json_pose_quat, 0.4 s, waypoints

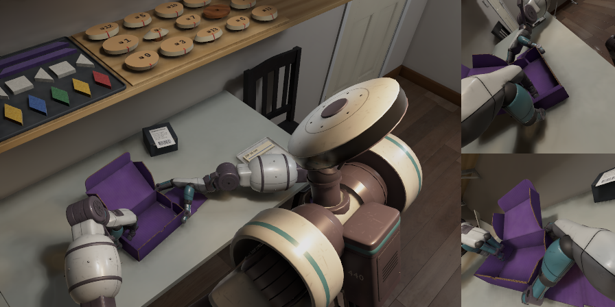R 626 25 833, -9 88 -47, 100 9 -1, 119, tips 22 -23 145, 30 142 144, 6 138 151. L 618 221 840, 1 7 -100, -9 99 7, 12, tips 22 -35 152, 23 -81 154, 9 -55 87. Base. Camera -151 662 2087, 45 -56 -69, -73 -67 7
{"right": {"position": [0.626, 0.025, 0.833], "rotation": [0.384, -0.578, -0.632, -0.344], "gripper": 0.119, "thumb": [0.022, -0.023, 0.145], "index": [0.030, 0.142, 0.144], "middle": [0.006, 0.138, 0.151]}, "left": {"position": [0.618, 0.221, 0.840], "rotation": [0.006, -0.046, 0.998, 0.036], "gripper": 0.012, "thumb": [0.022, -0.035, 0.152], "index": [0.023, -0.081, 0.154], "middle": [0.009, -0.055, 0.087]}, "base": [0.000, 0.000, 0.000]}

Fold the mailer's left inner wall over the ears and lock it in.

{"right": {"position": [0.627, 0.025, 0.832], "rotation": [0.386, -0.575, -0.633, -0.346], "thumb": [0.019, -0.017, 0.148], "index": [0.031, 0.135, 0.148], "middle": [0.006, 0.132, 0.152]}, "left": {"position": [0.616, 0.226, 0.831], "rotation": [0.001, -0.048, 0.992, 0.114], "gripper": 0.007, "thumb": [0.021, -0.037, 0.152], "index": [0.024, -0.076, 0.153]}, "base": [0.000, 0.000, 0.001]}
